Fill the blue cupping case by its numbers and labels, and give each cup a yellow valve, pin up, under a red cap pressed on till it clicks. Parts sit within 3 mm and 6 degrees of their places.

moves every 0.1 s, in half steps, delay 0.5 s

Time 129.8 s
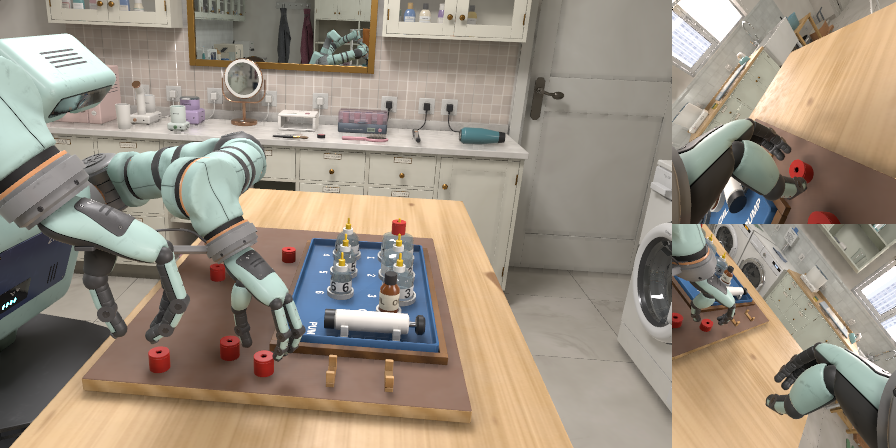C519 R460560351500600500600500507017t512525604i518554605m503554605e375546324 L481592397500600500411500546035t513484604i518437606m504437606e460554483

hold
hold
L498512502t500495500i500506500m500506500
L498524502
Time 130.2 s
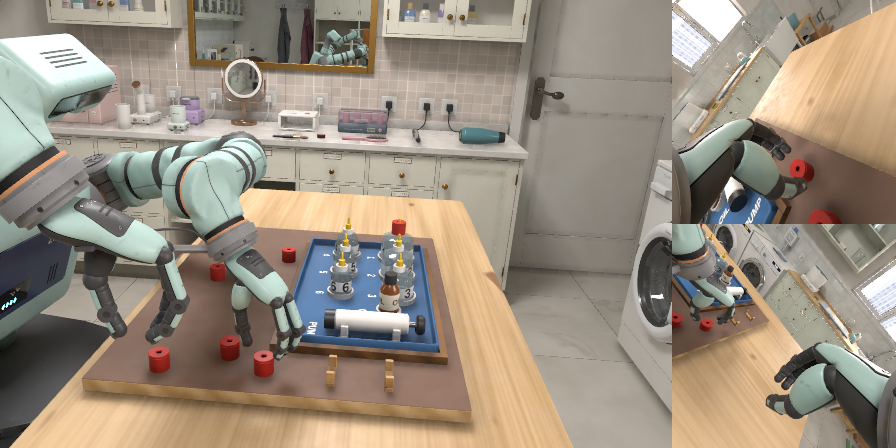C519 R460560351500600500600500507017t512525604i518554605m503554605e375546324 L481592397500600500411500546035t513484604i518437606m504437606e460554483

L498522502i500506500m500506500
L498512502t500496500i500506500m500506500
L496504502t500496500i500506500m500506500
Lt500496500i500506500m500506500
L498498502t500501500i500500499m500506500
L500496502t500495499i500504499m500502499
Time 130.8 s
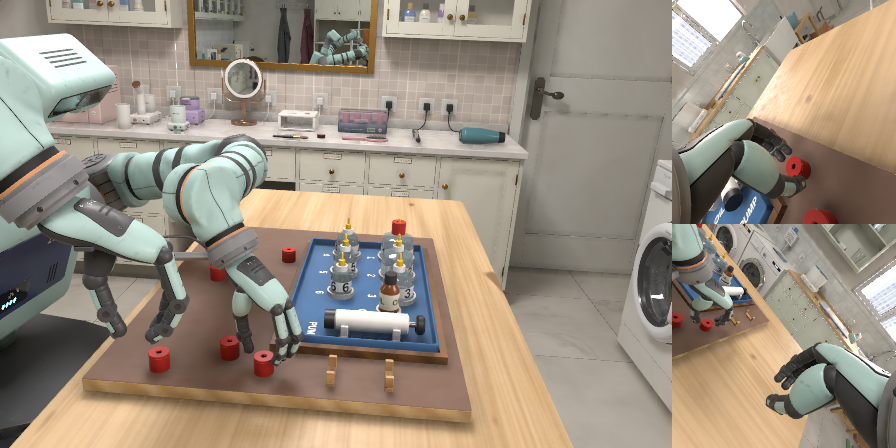C519 R460560351500600500600500507017t512525604i518554605m503554605e375546324 L481596397500600500411500546026t513481605i518442606m504442606e461557484

L500482504t501489497i499506498m500502498
L507466511m500501498
L525454532
L545448554i500507498m500503499
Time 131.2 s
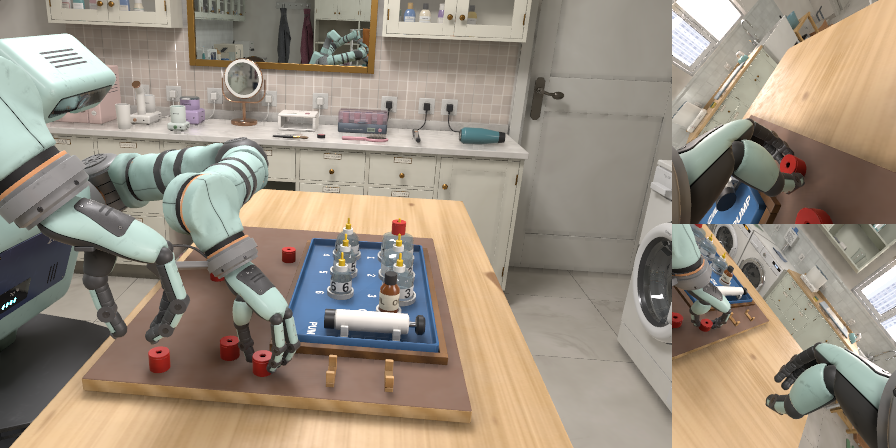C519 R460560351500600500600500507017t512525604i518554605m503554605e375546324 L481597397500600500411500546020t513479605i518446606m504447606e461557484

L558450567t500491498
L565458572t500490498
L565462574t500489497i499508497m500504498
L565464576t501487497i499509497
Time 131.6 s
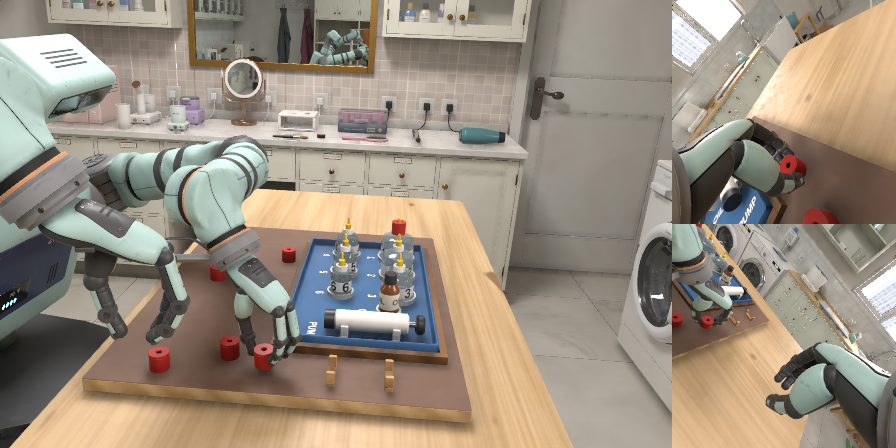C519 R460560351500600500600500507017t512525604i518554605m503554605e375546324 L483592399500600500411500546019t513478604i517447606m504447605e461554486

L565464576
L567464576
L567466576
L567470576
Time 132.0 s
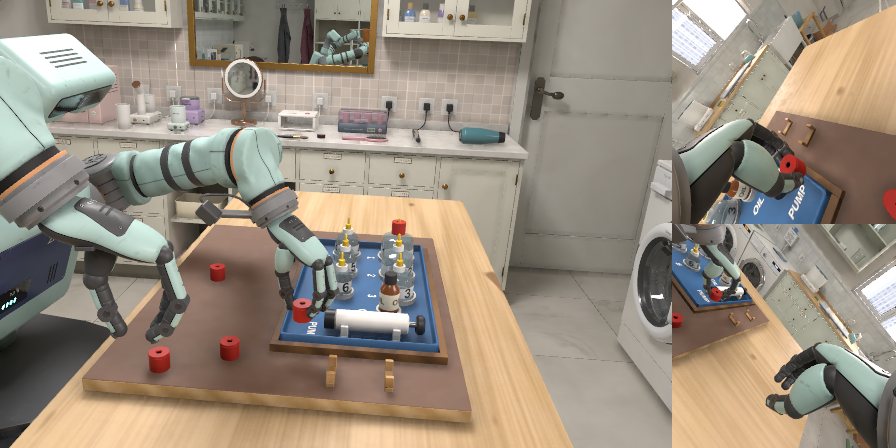C519 R460560351500600500600500507017t512525604i518554605m503554605e375546324 L496583413500600500412500547019t513478604i518447606m504447606e463553499

L565478574
L561486569
L543500550
L521514528
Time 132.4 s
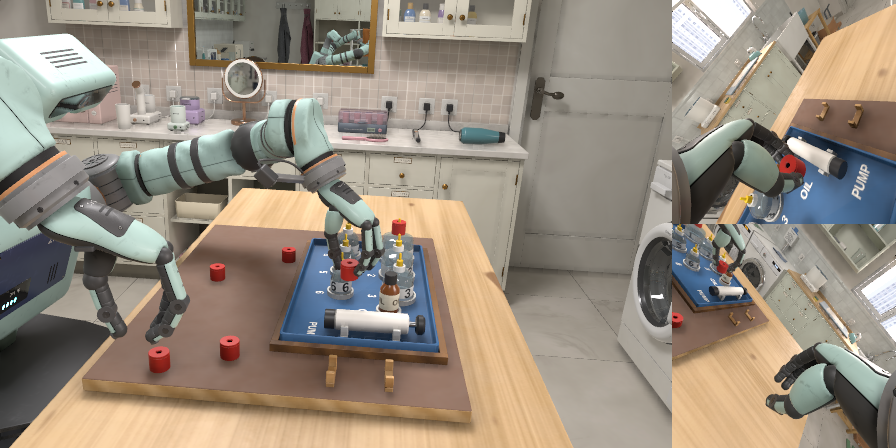C519 R460560351500600500600500507017t512525604i518554605m503554605e374546324 L511575429500600500412500547018t512478604i518447605m503448605e464553508

L507510511
hold
hold
L496498502
